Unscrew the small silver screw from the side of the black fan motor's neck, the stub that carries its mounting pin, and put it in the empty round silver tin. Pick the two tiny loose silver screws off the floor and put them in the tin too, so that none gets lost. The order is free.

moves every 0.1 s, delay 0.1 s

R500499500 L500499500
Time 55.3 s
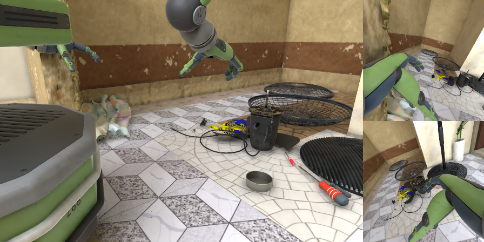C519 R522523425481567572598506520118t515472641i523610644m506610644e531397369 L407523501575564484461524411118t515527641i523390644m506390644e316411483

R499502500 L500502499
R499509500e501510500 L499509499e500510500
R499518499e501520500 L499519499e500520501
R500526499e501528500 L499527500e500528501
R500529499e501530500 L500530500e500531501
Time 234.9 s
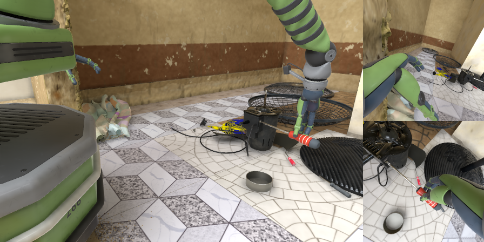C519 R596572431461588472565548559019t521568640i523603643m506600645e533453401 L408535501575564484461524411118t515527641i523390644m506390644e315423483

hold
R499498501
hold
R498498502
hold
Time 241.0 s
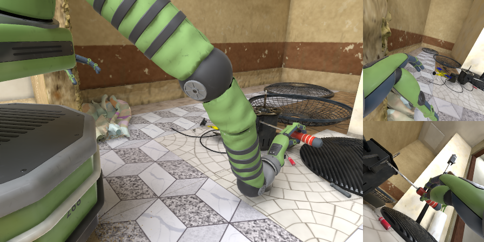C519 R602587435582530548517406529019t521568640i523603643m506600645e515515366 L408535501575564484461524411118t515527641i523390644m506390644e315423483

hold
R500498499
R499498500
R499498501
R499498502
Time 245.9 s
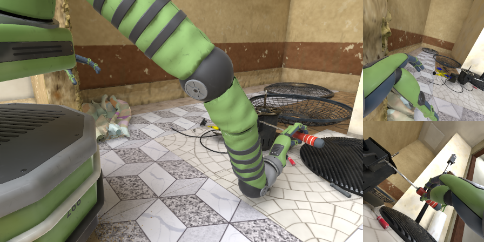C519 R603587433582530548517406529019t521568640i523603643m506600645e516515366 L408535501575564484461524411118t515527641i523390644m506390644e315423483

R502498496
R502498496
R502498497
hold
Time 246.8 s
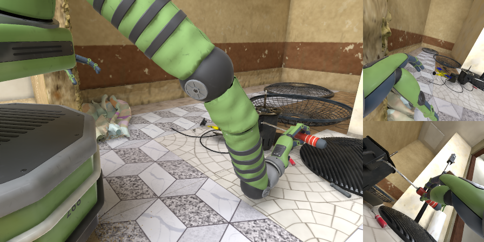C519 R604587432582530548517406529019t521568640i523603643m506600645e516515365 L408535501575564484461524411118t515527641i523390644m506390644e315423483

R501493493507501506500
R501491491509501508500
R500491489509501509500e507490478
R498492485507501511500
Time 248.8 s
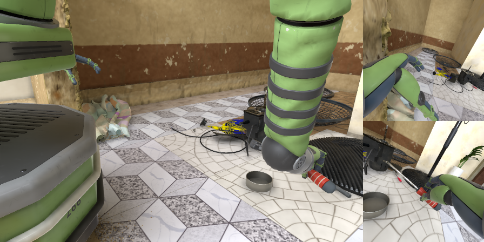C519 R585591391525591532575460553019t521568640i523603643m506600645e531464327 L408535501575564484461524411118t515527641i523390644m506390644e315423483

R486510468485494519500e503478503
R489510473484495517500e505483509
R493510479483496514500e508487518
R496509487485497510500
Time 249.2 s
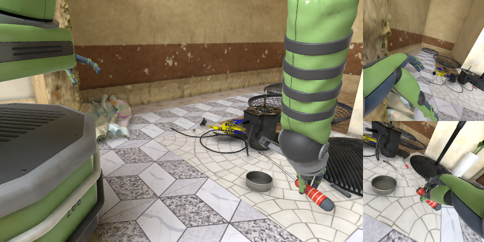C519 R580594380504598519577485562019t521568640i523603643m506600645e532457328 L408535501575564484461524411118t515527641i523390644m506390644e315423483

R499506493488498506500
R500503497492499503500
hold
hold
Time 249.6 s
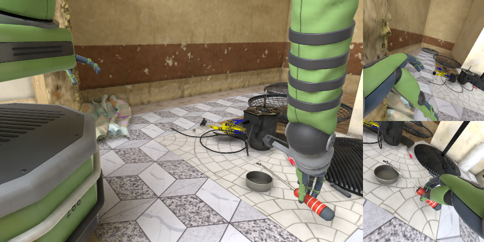C519 R578597376494600504576502565019t521568640i523603643m506600645e535454334 L408535501575564484461524411118t515527641i523390644m506390644e315423483

hold
hold
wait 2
R500500500499500499500
R499502499496500497500
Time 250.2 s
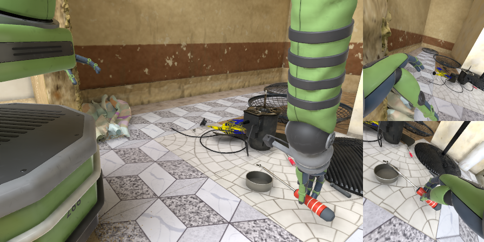C519 R578598376494600503576503565019t521568640i523603643m506600645e535454335 L408535501575564484461524411118t515527641i523390644m506390644e315423483

R498503499491500495500
R497501499487500492500
R497495501483500490500
R496488503481500489500
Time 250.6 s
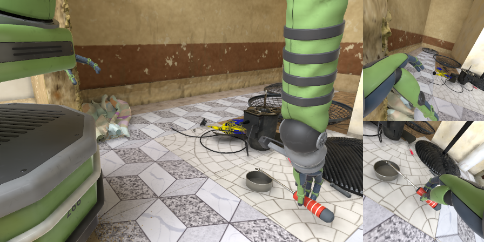C519 R578599376497600498576504565019t521568640i523603643m506600645e538452344 L407535501575564484461524411118t515527641i523390644m506390644e315423483

R497481505480500488500
R496478507480500489500
R495477509480500489500
R494477511481500489500
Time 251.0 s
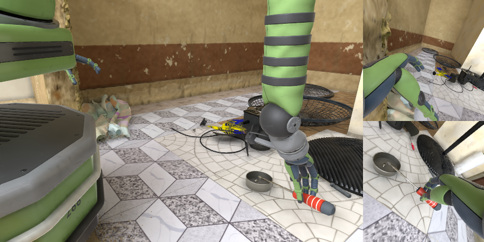C519 R577595376509597478577508563019t521568640i523603643m506600645e540445368 L408535501575564484461524411118t515527641i523390644m506390644e315423483

R493477512482500489500
R493478513482500490500
R493479513483500491500
R493481513485500492500
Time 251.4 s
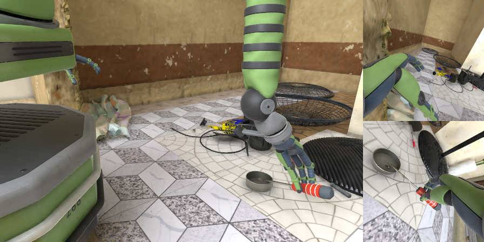C519 R576588379519590460578511561019t521568640i523603643m506600645e536440390 L408535501575564484461524411118t515527641i523390644m506390644e315423483

R494484510488500493500
R496487507491500495500
R497492504
hold
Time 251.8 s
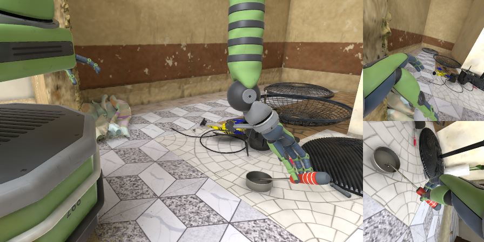C519 R574583381524582449579514560019t521568640i523603643m506600645e531439404 L408535501575564484461524411118t515527641i523390644m506390644e315423483

R499498501499500499500
hold
hold
hold
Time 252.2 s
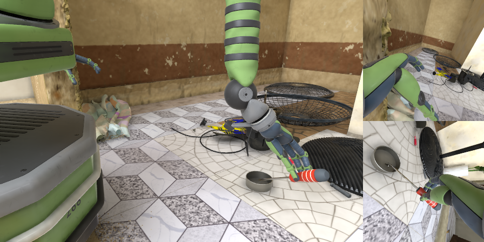C519 R574582382526580446579515559019t521568640i523603643m506600645e530439407 L408535501575564484461524411118t515527641i523390644m506390644e315423483

R502497498502500501500
R504495494505500503500
R509492489509501506500
R514492486513503509500
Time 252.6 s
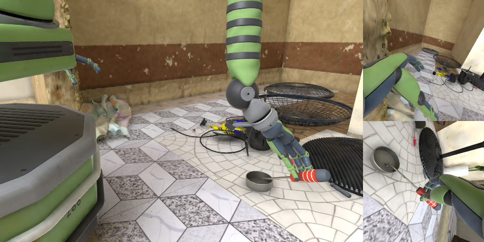C519 R575582381525582448579514560019t521568640i523603643m506600645e531438405 L408535501575564484461524411118t515527641i523390644m506390644e315423483

R522495493516505508500
R529502504518508506500
R536511519518511503500
R541517530518513500500
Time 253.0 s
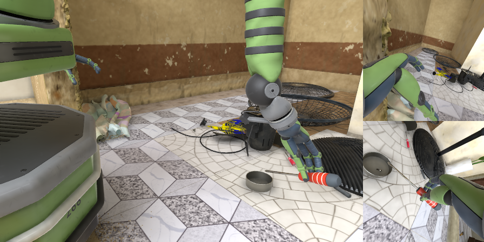C519 R580582381515591460581511557019t521568640i523603643m506600645e535434391 L407535501575564484461524411118t515527641i523390644m506390644e315423483

R543522538518515499500
R544524541518516498500
R544525542517516497500
R542525541516515497500
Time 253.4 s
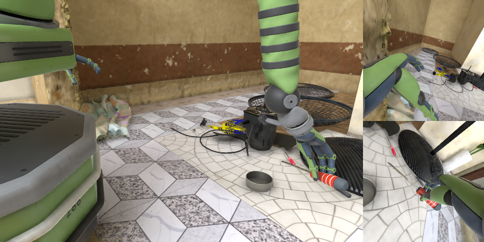C519 R593589392510596476589502545019t521568640i523603643m506600645e537443386 L408535501575564484461524411118t515527641i523390644m506390644e315423483

R535526535514513497500
R527527528511510498500e498545496
R517528517508506498500e497542496
R509528510e496538496
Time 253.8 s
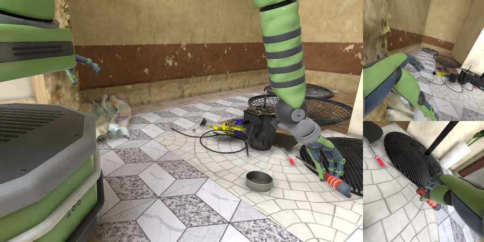C519 R604598403510599488595495532019t521568640i523603643m506600645e537456387 L408535501575564484461524411118t515527641i523390644m506390644e315423483

R504525503e496532498
R501520502e496525499
R500513501e498519499
R500508501
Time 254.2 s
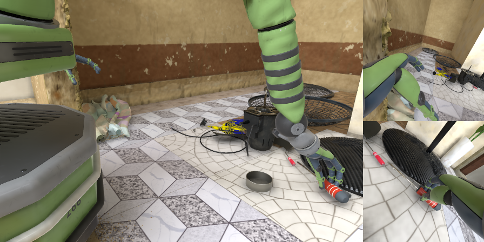C519 R606605405510599491595493530019t521568640i523603643m506600645e536467386 L407535501575564484461524411118t515527641i523390644m506390644e315423483

hold
hold
hold
hold
Rt497486504i500504500m500506500
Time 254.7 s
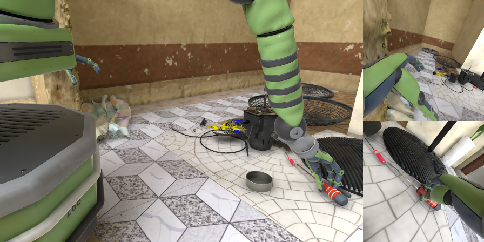C519 R606608405510599491595493530019t521568640i523603643m506600645e536470385 L408535501575564484461524411118t515527641i523390644m506390644e315423483

Rt494469506i500507500m500510500
Rt494468506i500508500m500514500
Rt496475503i500504500m500506500
Rt499496500i500498500m500497499
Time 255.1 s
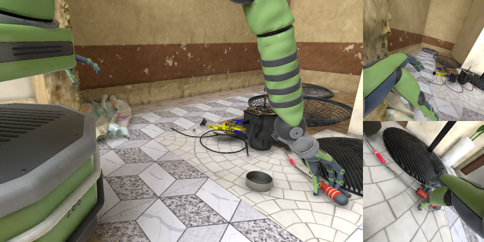C519 R606608405511599491595493530051t516543646i523609643m506610645e536470385 L408535501575564484461524411118t515527641i523390644m506390644e315423483

Rt501507499i500496500m500494499
Rt504519497m500495499
Rt504520496m500498500
Rt504518496
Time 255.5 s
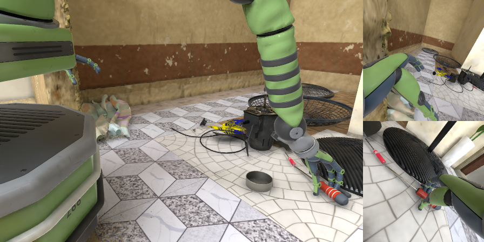C519 R606608405511599491595493530044t517547645i523606643m506606644e536470385 L408535501575564484461524411118t515527641i523390644m506390644e315423483

Rt500499500
Rt498492502
Rt498489503
hold
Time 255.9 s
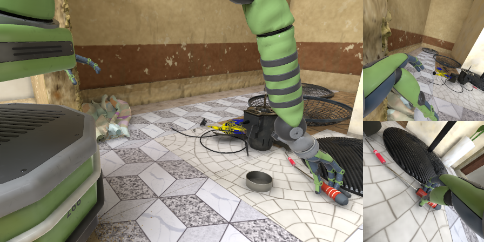C519 R606608405511599491595493530041t518550644i523606643m506606644e536470385 L408535501575564484461524411118t515527641i523390644m506390644e315423483

hold
R500494499
R500489499
R500478500
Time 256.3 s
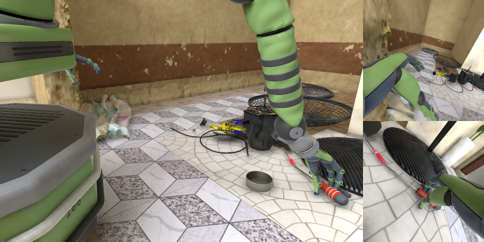C519 R606608405511599491595493530045t517546645i523606643m506606644e536470385 L408535501575564484461524411118t515527641i523390644m506390644e315423483

R499469501
R493463505
R485461509501499499500
R471463518502499498500
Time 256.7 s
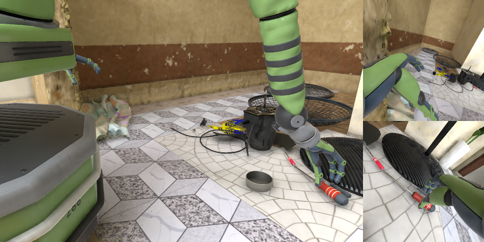C519 R605599406511599491595492531045t517546645i523606643m506606644e537461386 L408535501575564484461524411118t515527641i523390644m506390644e315423483

R459465526504498497500
R449468533504497496500
R443469537505497496500e496466513
R440471539505497496500
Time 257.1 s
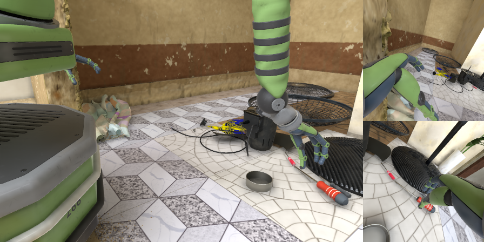C519 R593589414515599495594488532045t517546645i523606643m506606644e537448388 L408535501575564484461524411118t515527641i523390644m506390644e315423483

R440471539505497496500
R440471539505497496500
R439471539505497495500
R439471539505497495500e490481522
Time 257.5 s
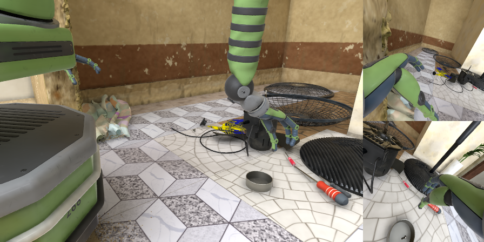C519 R578581425519598500592482534045t517546645i523606643m506606644e535439393 L408535501575564484461524411118t515527641i523390644m506390644e315423483

R439471539505497495500e490485521
R440471539505497495500e489487523
R440472538505497496500
R441475541505497496500
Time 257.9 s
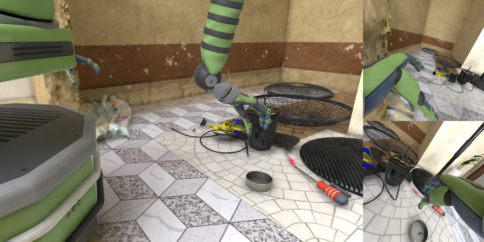C519 R557571439525597507590475536045t517546645i523606643m506606644e532434400 L408535501575564484461524411118t515527641i523390644m506390644e315423483

R443480543505496496500
R446491548504496496500
R450501551503497496500e483521538
R454511556502497496500
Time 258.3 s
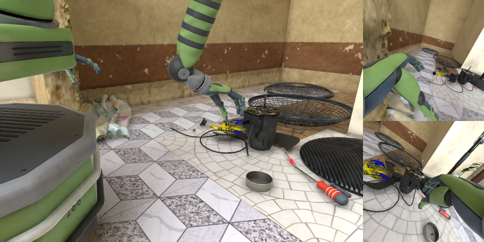C519 R542566451528595512588470538045t517546645i523606643m506606644e528432410 L408535501575564484461524411118t515527641i523390644m506390644e315423483

R456516558502497496500
R457519560502497497500
R457520560502497497500
R458520561502497497500
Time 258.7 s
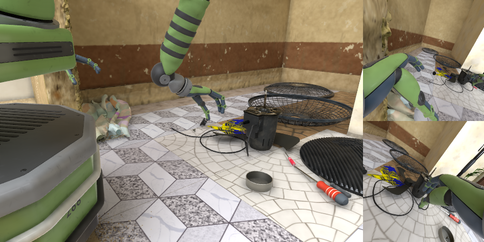C519 R529570468531594515585465540045t517546645i523606643m506606644e521442422 L408535501575564484461524411118t515527641i523390644m506390644e315423483

R457520560502496496500e467536538
R458520560502496496500e464539536
R458520560502497496500e462538534
R460521559502497497500e460537532
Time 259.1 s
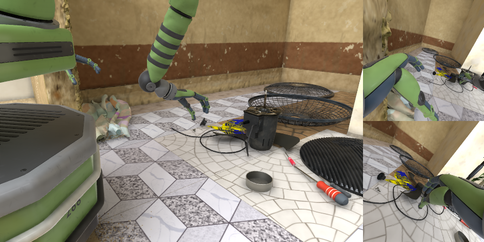C519 R516577487534592517582462542045t517546645i523606643m506606644e512453435 L408535501575564484461524411118t515527641i523390644m506390644e315423483

R464523557502497497500e460538528
R475526552
R487529547501498498500
R499533542
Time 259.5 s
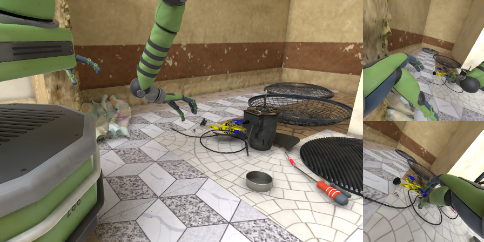C519 R506584505536591520580459544045t517546645i523606643m506606644e500464444 L407535501575564484461524411118t515527641i523390644m506390644e315423483

R507535538
R511537536
R513537535
R513537533
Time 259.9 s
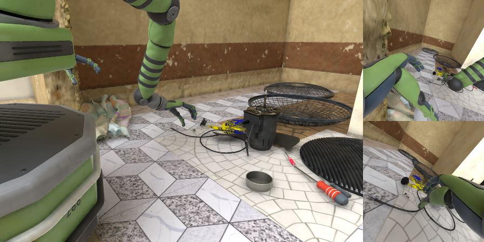C519 R506594518537591520579458544045t517546645i523606643m506606644e491476447 L407535501575564484461524411118t515527641i523390644m506390644e315423483

R513534532
R510528526
R508520519
R505511511
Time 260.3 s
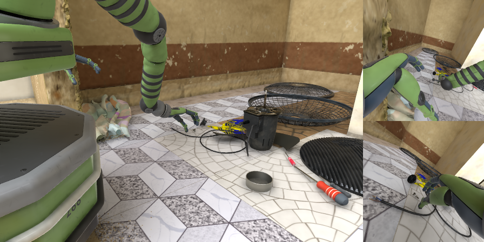C519 R510607529537591520579458544045t517546645i523606643m506606644e481491447 L407535501575564484461524411118t515527641i523390644m506390644e315423483

hold
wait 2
R500501500
Rt501502500
Rt502504500
